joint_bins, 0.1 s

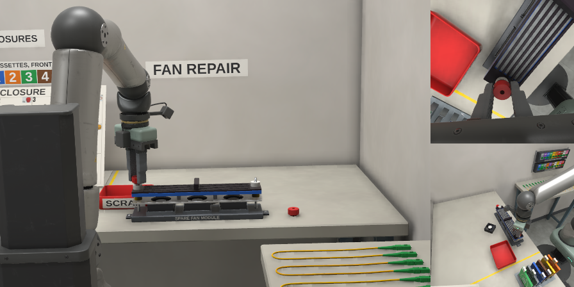R joints 22 9 12 108 -2 64 -139, 465 -84 98, 0 0 -100, -77 -63 0, 24. Torso joints 343. Camera -1164 -250 501, 98 -1 -20, -2 -100 -2

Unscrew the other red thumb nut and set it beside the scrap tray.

128 128 128 128 128 128 127 92 128
